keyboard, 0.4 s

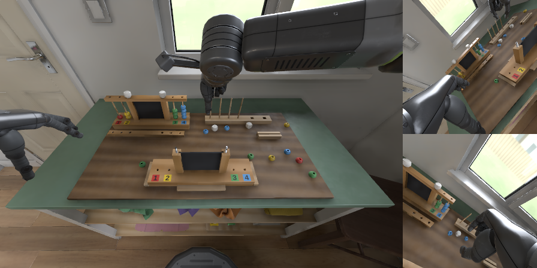R 20 260 379, 0 100 9, 1 -9 100, 24, tips 15 17 125, 15 69 126, 6 43 74, -10 40 66, -21 39 60. L -332 264 196, 0 100 0, -26 0 -97, 96, tips 15 12 123, 21 -106 124, 4 -106 125, -13 -107 122, -28 -104 102. Base. Head 0 37. Camera 487, 0 72 69, 100 0 0

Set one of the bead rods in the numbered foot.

R> d14 f9 w88 q1 x11 thumb 0 6 -1 index 1 -6 -2 ring 0 0 -1 little 0 1 -1
